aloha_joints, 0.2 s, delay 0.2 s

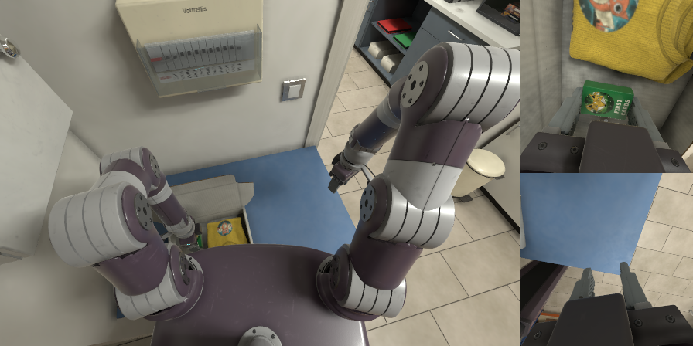R joints 12 28 -5 134 0 22 -49, 360 -252 288, 0 0 -100, 60 -80 0, 40. L joints 19 20 88 78 -2 -6 -92, 249 253 47, 0 0 -100, -97 -26 0, 67. Torso joints 834. Base. Head 0 58. Camera 12 0 915, 53 0 -85, 0 -100 0
[0.334, 0.348, 1.540, 1.364, -0.040, -0.110, -1.604, 0.72, 0.210, 0.493, -0.087, 2.345, 0.000, 0.389, -0.857, 0.43, 0.834, 0.000, 0.000, 0.000, 0.000, 1.012]

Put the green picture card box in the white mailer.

[0.333, 0.430, 1.497, 1.357, -0.032, -0.146, -1.612, 0.67, 0.210, 0.491, -0.090, 2.346, -0.001, 0.393, -0.856, 0.43, 0.832, 0.000, 0.000, 0.000, 0.000, 1.012]
